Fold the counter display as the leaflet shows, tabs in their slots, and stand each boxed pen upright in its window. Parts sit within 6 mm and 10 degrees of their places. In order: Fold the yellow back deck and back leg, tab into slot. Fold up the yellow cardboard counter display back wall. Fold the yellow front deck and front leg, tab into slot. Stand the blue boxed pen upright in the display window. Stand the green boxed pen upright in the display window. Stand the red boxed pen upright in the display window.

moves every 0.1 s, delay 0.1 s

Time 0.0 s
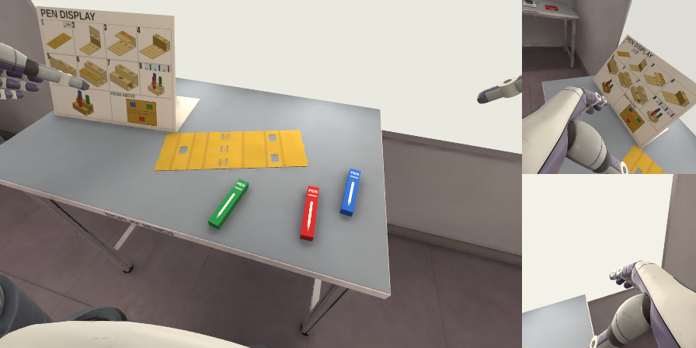C549 R579535324470568567579478557096t515488623i521606624m504606625r487607622l472604602e636548239 L417544340537565566589496454096t515512623i521394624m504394625r487393622l472396602e361541248

hold
R500499500 L500499500
R500495500e500495500 L500495500e500495500
R500490500e500490500 L500490500e500490500
R500485500e500484500 L500485500e500484499
R500481500e500481500 L500481500e500481500
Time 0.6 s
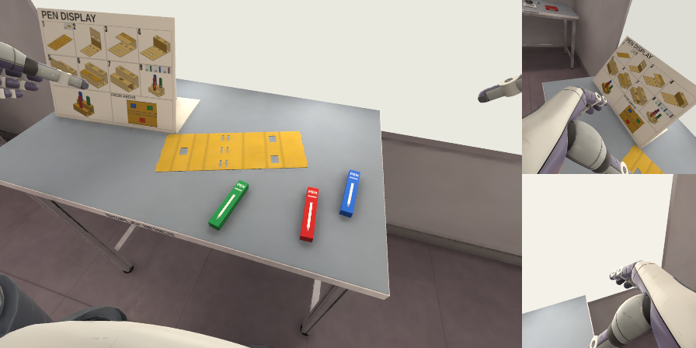C549 R579535324470568567579478557096t515488623i521606624m504606625r487607622l472604602e636548239 L417544340537565566589496454096t515512623i521394624m504394625r487393622l472396602e361541248

R500476500e500478501 L500477500e500480502
R500474500e499477503 L500474500e500480504
R500476500e499479502 L500476500e500480503
R500478500e500479501 L500478500e500480501
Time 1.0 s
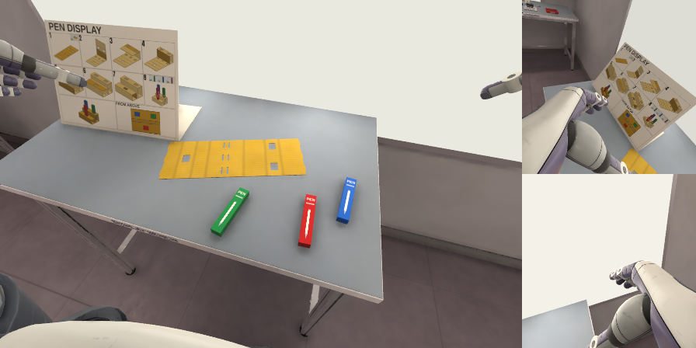C549 R579533324470568567579478557096t515488623i521606624m504606625r487607622l472604602e636547239 L417543340537565566589495455096t515512623i521394624m504394625r487393622l472396602e361541249

R500481500e500480499 L500481500e500480499
R500483500e500482499 L500483500e500481499
R500482500e500482500 L500482500e500481500
R500480500e500480500 L500480500e500480500
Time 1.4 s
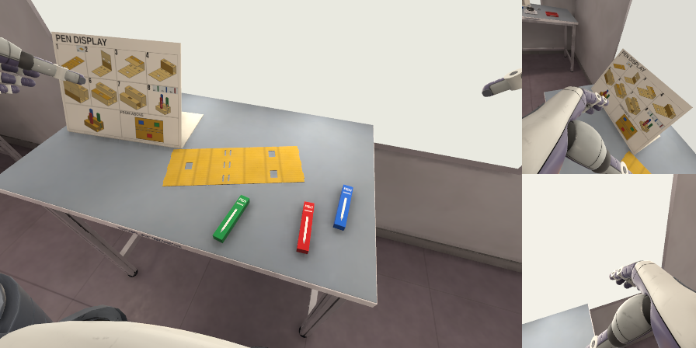C549 R579533324470568567579478558096t515488623i521606624m504606625r487607622l472604602e636547240 L417542340537565566589496455096t515512623i521394624m504394625r487393622l472396602e361541249

R500478500e500478500 L500478500e500479500
R500481500e500481499 L500480500e500480500
R500483500e500482499 L500482500e500481500
R500481500e500481500 L500481500e500480500
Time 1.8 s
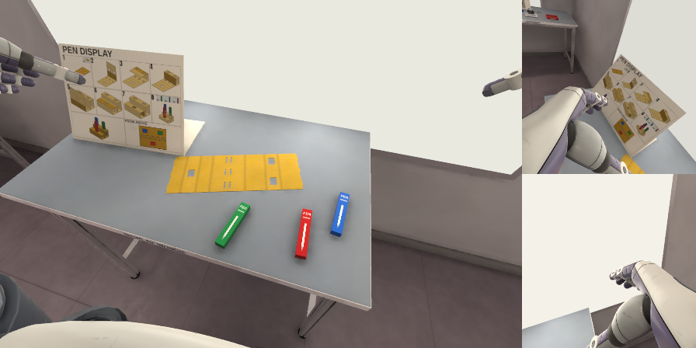C549 R579533324470568567579478557096t515488623i521606624m504606625r487607622l472604602e636547240 L417542340537565566589496455096t515512623i521394624m504394625r487393622l472396602e361541249

R500477500e500478500 L500478500e500478500
R500477500e500477500 L500477500e500477500
R500477500e500477500 L500477500e500477500
R500479500e500478499 L500479500e500477499
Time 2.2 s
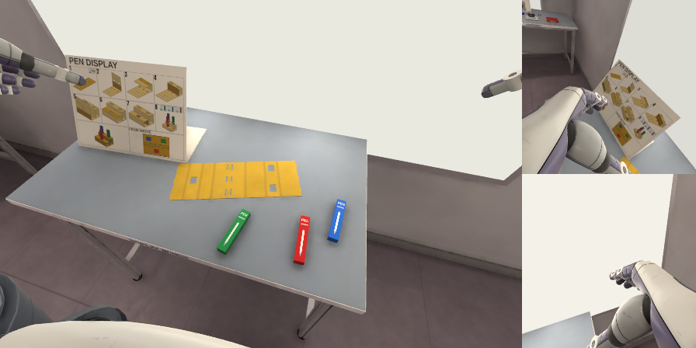C549 R579533324470568567579478557096t515488623i521606624m504606625r487607622l472604602e636547240 L417543340537565566589496455096t515512623i521394624m504394625r487393622l472396602e361541249

R500477500e500477500 L500477500e500477500
R500477500e500477500 L500477500e500476500
R500476500e500476500 L500476500e500476500
R500477500e500476499 L500476500e500475499
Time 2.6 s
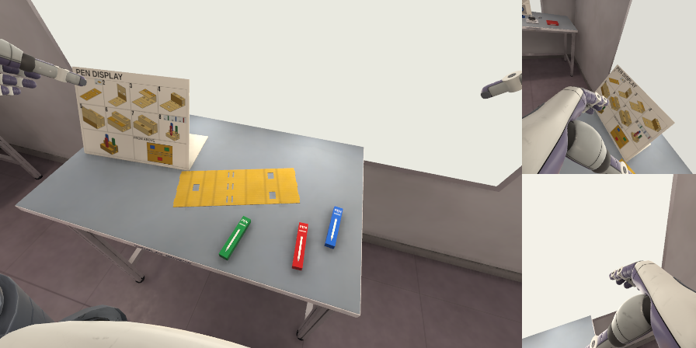C549 R579533324470568567579478557096t515488623i521606624m504606625r487607622l472604602e636548240 L417543340537565566589496455096t515512623i521394624m504394625r487393622l472396602e361542249

R500476500e500476500 L500475500e500476500
R500477500e500477500 L500477500e500478500
R500479500e500479500 L500480500e500480500
R500480500e500480499 L500481500e500479499
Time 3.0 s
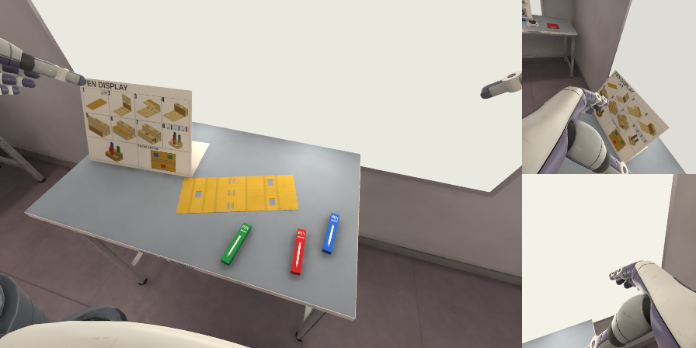C549 R579533324470568567579478557096t515488623i521606624m504606625r487607622l472604602e636547240 L417543340537565566589496454096t515512623i521394624m504394625r487393622l472396602e361541249

R500482500e500481499 L500482500e500479498
R500485500e501482497 L500485500e500478496
R500490500e501487498 L500490500e501484497
hold
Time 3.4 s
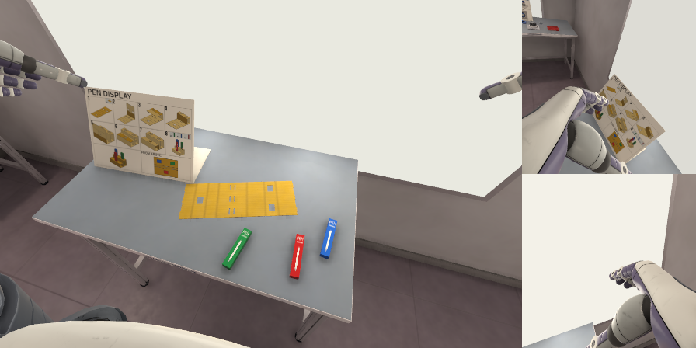C549 R579534324470568567579478557096t515488623i521606624m504606625r487607622l472604602e636548239 L417544340537565566589496455096t515512623i521394624m504394625r487393622l472396602e361541248

R500499500
L500499500
hold
L500499500
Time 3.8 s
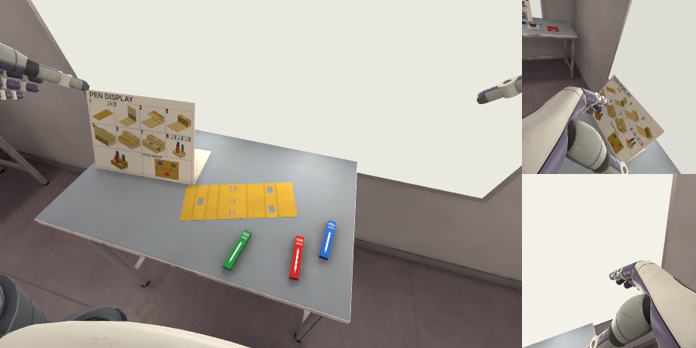C549 R579535324470568567579478557096t515488623i521606624m504606625r487607622l472604602e636548239 L417545340537565566589496454096t515512623i521394624m504394625r487393622l472396602e361541248

hold
B500500503
B500500513
B500499528
B500499544
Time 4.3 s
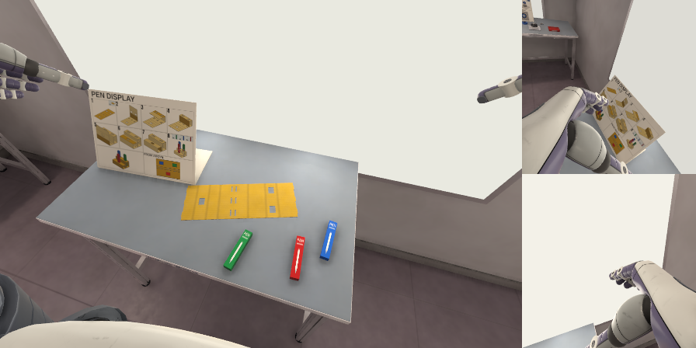C549 R579535324470568567579478557096t515488623i521606624m504606625r487607622l472604602e636548239 L417544340537565566589496454096t515512623i521394624m504394625r487393622l472396602e361541248

B500498557
B500498567
B500498573
B500498576
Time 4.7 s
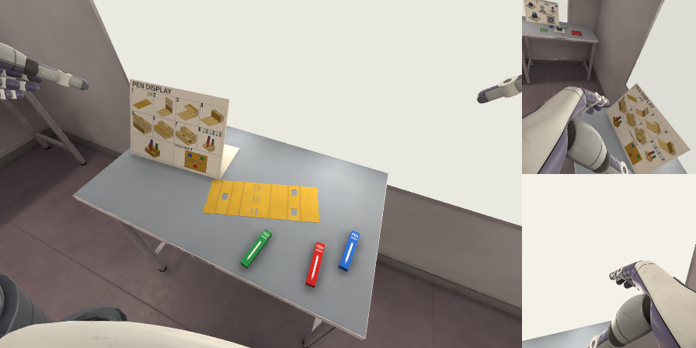C549 R579535324470568567579478558096t515488623i521606624m504606625r487607622l472604602e636548239 L417544340537565566589496455096t515512623i521394624m504394625r487393622l472396602e361541248

B499498573
B499499567
B500499558
B500499546
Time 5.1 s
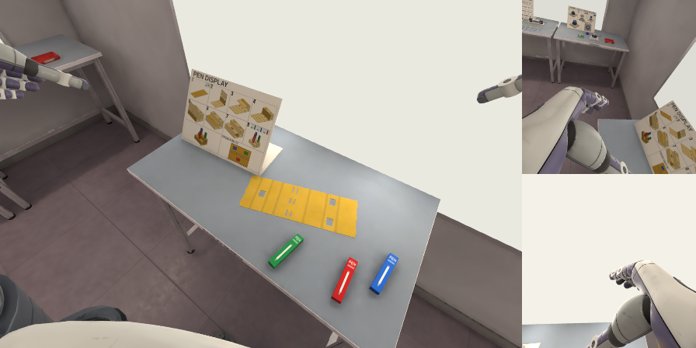C549 R579535324470568567579478558096t515488623i521606624m504606625r487607622l472604602e636548239 L417544340537565566589495454096t515512623i521394624m504394625r487393622l472396602e361541248

B499499532
B500500515
hold
hold
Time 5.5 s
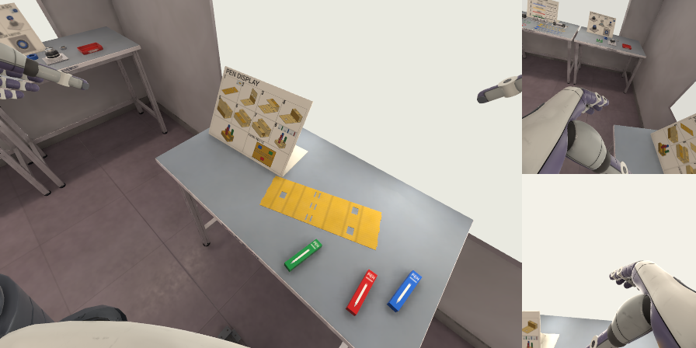C549 R579535324470568567579478557096t515488623i521606624m504606625r487607622l472604602e636548239 L417544340537565566589495454096t515512623i521394624m504394625r487393622l472396602e361541248

hold
hold
hold
hold
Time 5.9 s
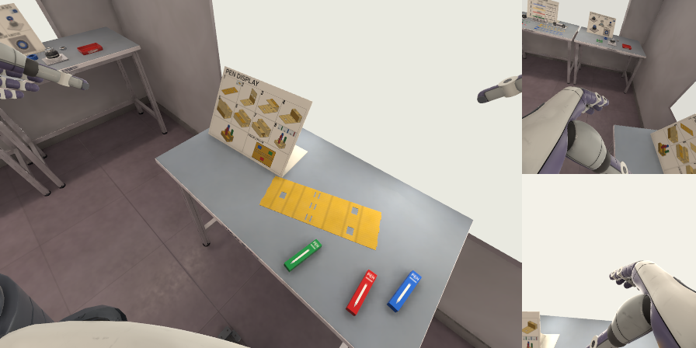C549 R579535324470568567579478557096t515488623i521606624m504606625r487607622l472604602e636548239 L417544340537565566589496455096t515512623i521394624m504394625r487393622l472396602e361541248

Li501500500r500505501
Lm501500500r500528499l501515506
Li502500500m502500500r501560478l505546502
Lr502559452l507563478
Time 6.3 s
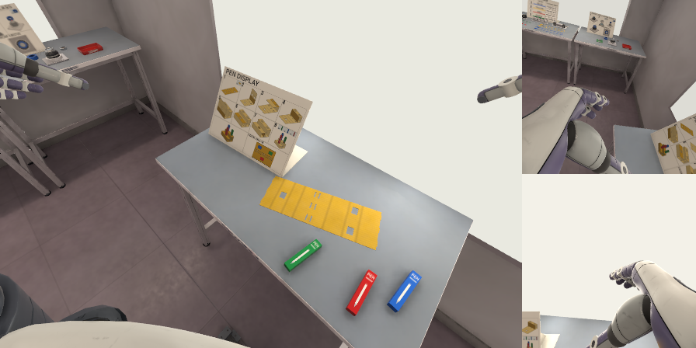C549 R579535324470568567579478557096t515488623i521606624m504606625r487607622l472604602e636548239 L417544340537565566589496454096t515512623i522395624m505394625r487412622l473405606e361541248

Lr504534447l506547454
Ll504519457
Lr500500488l500500479
Ll500498495
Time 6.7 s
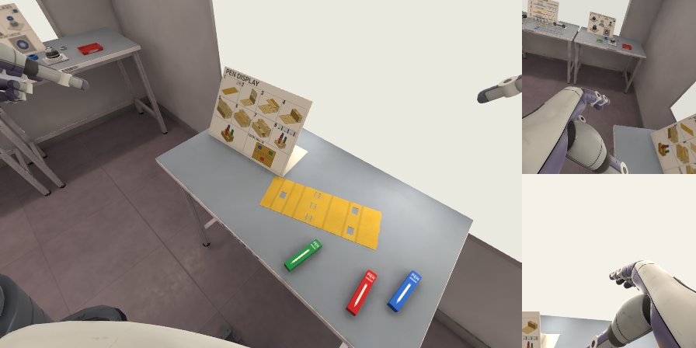C549 R579535324470568567579478557096t515488623i521606624m504606625r487607622l472604602e636548239 L417544340537565566589496455096t515512623i523394624m506394625r490460567l479462563e361541248

Ll501500498
Ri498500500m500487500r500495501 Ll501500498
Ri496500500m500461491r500472499l501485506
Ri495500500m501444468r501440477l505454502
Rm502454454r502441452l507437478
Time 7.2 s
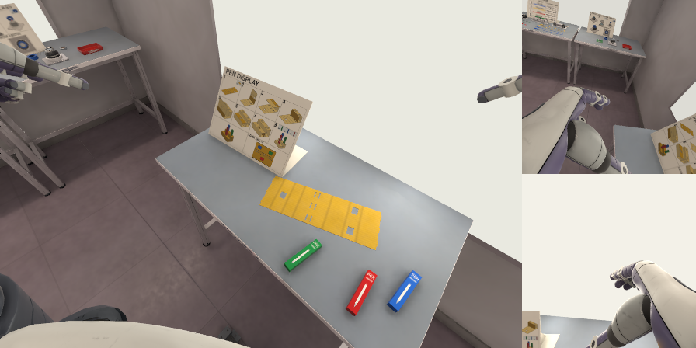C549 R579535324470568567579478557095t515488623i519606624m504590624r487598623l472601604e636548239 L417544340537565566589496454096t515512623i523394624m506394625r490460566l479461560e361541248

Ri498500500m502477460r505466447l506453454
Rm501494479r503492468l504481457
Rr500500492l500500479
Rr500500498l500502495
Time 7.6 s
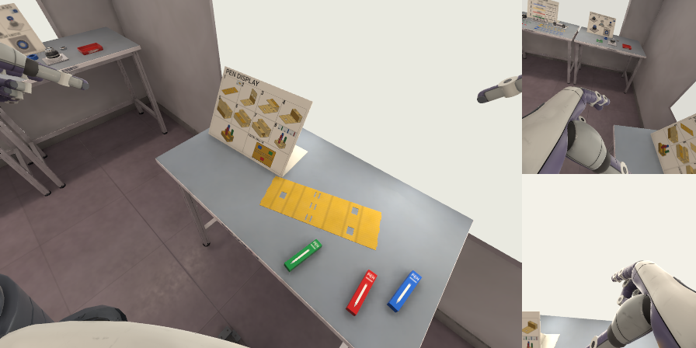C549 R579535324470568567579478557072t515488623i516605624m506544576r490540569l478538567e636548239 L417544340537565566589496454096t515512623i523394624m506394625r490460566l479461560e361541248

R498503501499499504500t500509501i500491501m500500499r499501498l501500497 L502502501499502501500t500495501i501507501m500505500
R492511503496496513500t500512501i500489501l501500498 L506506502497506504500
R486521506492494523500t500513501i500487500 L511511504495511507500m500505500
R481528508488492531500t500510497i499487491 L516514507494515509500t500496501i500501500m500501500
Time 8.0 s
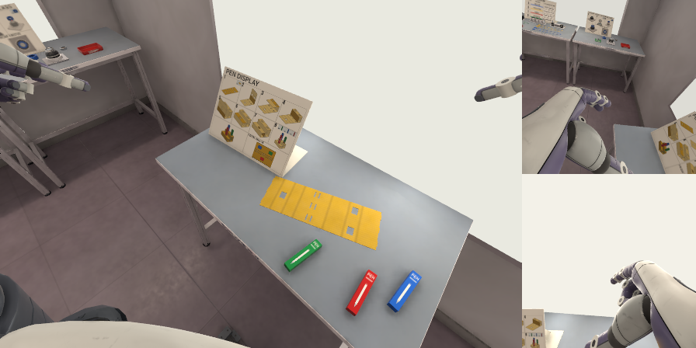C549 R578536325464567565579484559060t515495624i516597625m506544574r490540567l479539560e636549239 L418545340538567564587497452094t515508624i524400625m506398625r490460566l479461560e361541249

R478531508486492536500t500511490i500486484 L519517508493517510500t500492502i499503501m500503501r500499498l500500498
R478531507484494539500t501513483i501488484 L521520509492519512500t500497501i500501500m500501500r500500499l500500499
R479529506483496539500t500510486i501490491 L523522509492521513500t500495501i500503501m500503500r500500499l500500499
R480528505481499539500t500511491i501490497 L524522509493523513500t500492501i500504501m500504500r500500497l500500497
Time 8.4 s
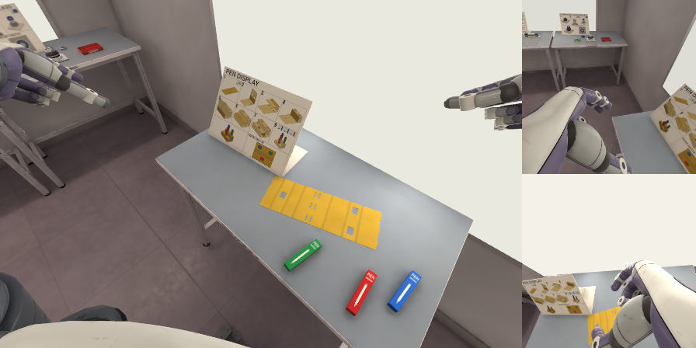C549 R568548327430552549569532565035t516511615i516579610m506544574r490541567l479539560e636556237 L425552342540578548574502433085t515502625i524403626m506400626r490460565l479461559e361541254

R481527504480500538500t501511497i501495500 L524522509494523512500m500504500l501500497
R482525503478502538500t501507499i500498500 L524523509494523512500t500505499i500497499m500499500r500500502l500500501
R484524504477503537500t500501499i501496499m500500499r500500499l500500499 L524523509494523511500r500500502l500500502
R486523504476505535500t499495500i500498500m500499500 L524524509495523511500r500500502
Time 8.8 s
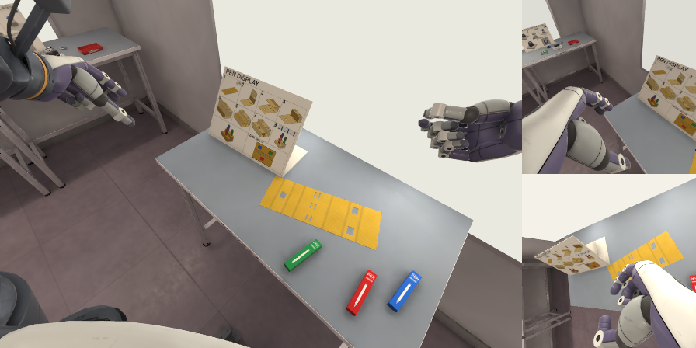C549 R559557328410519539538578549019t517523607i517571608m506544574r490541567l479539560e636565236 L435562345538589527548506413077t515497626i524406627m506404626r490460563l479461557e362543265

R487522504475506534500t500500499e497515499 L525525509496524511500r500500501l500500501
R488520504475507533500i500498499 L526525508497524511500
R489520505474508533500t501509498i501492497m500500497r500500498l500500498 L526525508497524511500
R490521506473509532500t500501500i500499500m500501500r500500501l500500501 L526525509498525510500
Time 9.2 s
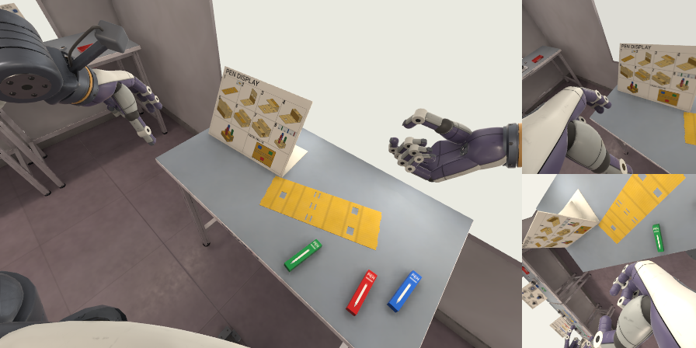C549 R554564330411489545497598517018t516523606i517568608m506543574r490540566l479539559e634571235 L445572348529595510516505401088t515504625i524402625m506401626r490460566l478461559e364549277

R492520507472510531500t500501501i499503501r500500501 L526526509498525509500
R493520507471510530500i499505502 L526527508499525509500
R494519507471511529500m500500501 L526527508500525508500
R495520508471512529500 L527528508500525508500
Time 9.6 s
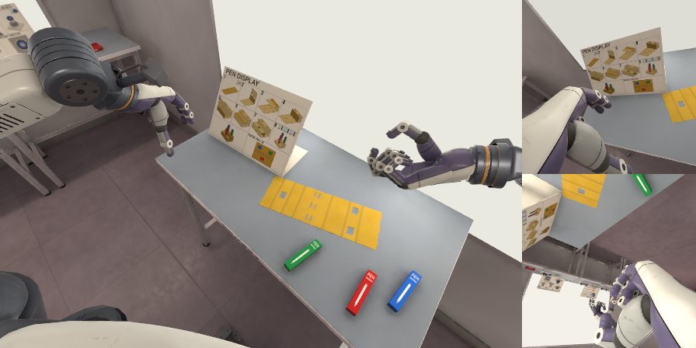C549 R551572333428474564454587483016t517525606i517568608m506544574r490540566l478539560e632579235 L455583351517598499481502402088t515504625i524402625m506401626r490460566l478461559e369556290

R496521509471512528500 L527528508501525507500e518516525
R497522509470512528500 L527530508501525507500
R498523510470513527500 L527530508502526506500
R500524510470515526500 L527531508503526505500
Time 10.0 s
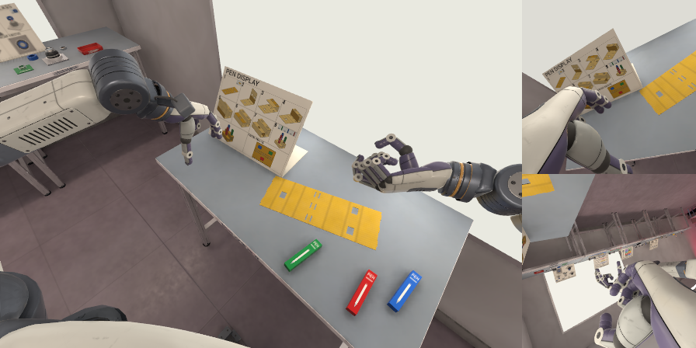C549 R550581338450481584421550464016t517526607i517569608m506544574r490540566l478539560e630584234 L465594354505600495448499415088t515504625i524402625m506401626r490460566l478461559e376564300

R501526510470516526500 L527531508504526504500
R502528510470516526500 L527532508504525504500
R502530510471517525500 L527532508505526503500
R504531510470518525500 L528534508505526503500
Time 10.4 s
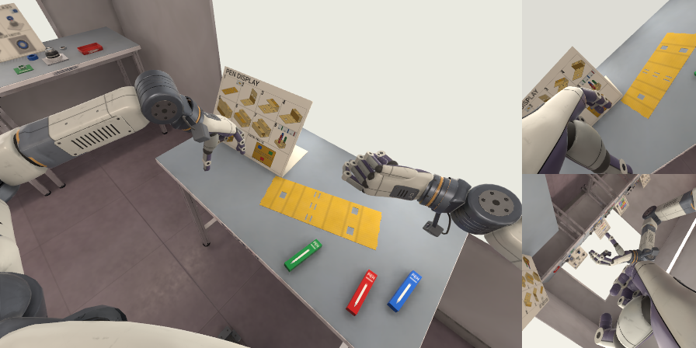C549 R551592343472506596404502472016t517525607i517569608m506544574r490540566l478539560e629587234 L476607358497600499421497439088t515504625i524402625m506401626r490460566l478461559e385571308

R504532509470519525500 L528534508505526502500
R505534509471520524500 L527534508506525501500
R506536508471522523500 L526534509507525500500
R507537506472523523500 L526534508507525500500
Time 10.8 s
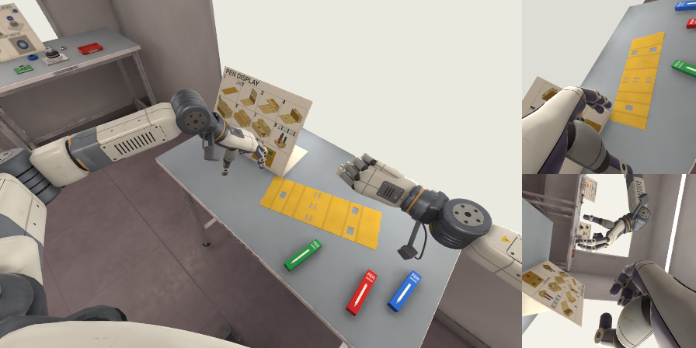C549 R553606346490539592407463505016t517525607i517569608m506544574r490540566l478539560e630585237 L487621361495600507404497471088t515504625i524402625m506401626r490460566l478461559e394579314

R507539505472524522500 L526534508507524499500
R508541503472526521500 L526535508507524499500
R509541502473527520500 L526535508508524498500
R509542500475528519500 L525534508508523498500e528515507
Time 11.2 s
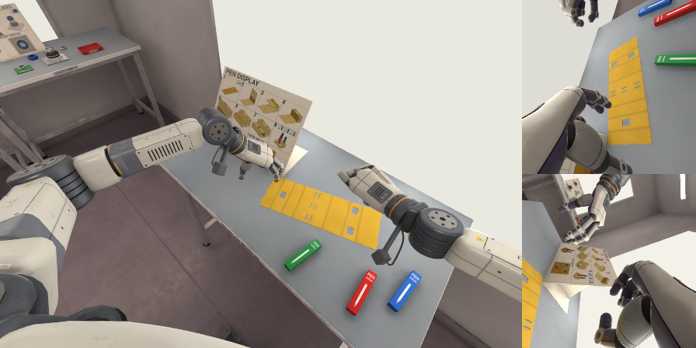C549 R557623348500570571431448551016t517525607i517569608m506544574r490540566l478539560e629583243 L498635365500599517400499504088t515504625i524402625m506401626r490460566l478461559e405587318

R510544498475530518500 L525534508508523497500e528514506
R511544496475532516500 L524532508508522497500
R512544493476533514500 L522531507508520496500
R513544491478534511500 L520528507507518496500
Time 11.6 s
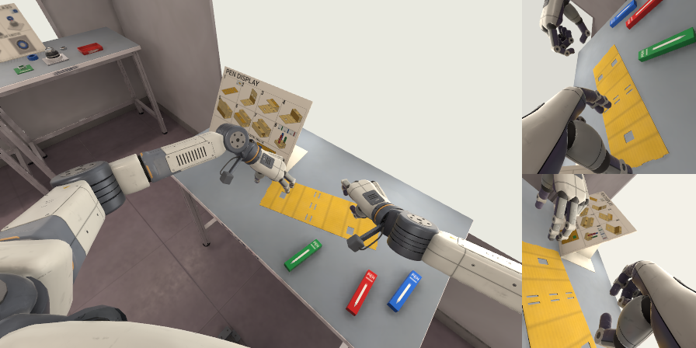C549 R561642346502591541473461588016t517525607i517569608m506544574r490540566l478539560e624589248 L508648368510596526406500535088t515504625i524402625m506401626r490460566l478461559e416593320

R513541490480533508500 L517526506507516497500
R511536489482530506500 L516522505506514497500
R510530490486526504500 L513519505505511497500
R508524491489522503500 L511516504504509497500
